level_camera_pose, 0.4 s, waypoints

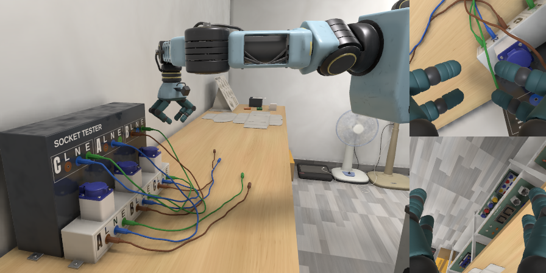R 669 58 1069, 0 100 0, -96 0 -27, 112, tips 19 -66 131, 19 66 131, -19 66 131, -19 -66 131. L -99 205 916, 1 100 -1, -81 1 -58, 31, tips 19 23 109, 19 -23 109, -19 -23 109, -19 23 109. Base. Camera 416, 0 26 97, 100 0 0
R667514517500600500404500473112t500500500i500500500m500500500r500500500 L475551479501600499419501442031t500500500i500500500m500500500r500500500 B500500500

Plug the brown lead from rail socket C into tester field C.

L488559496501600499400501502031t500501500i500499501m500499501
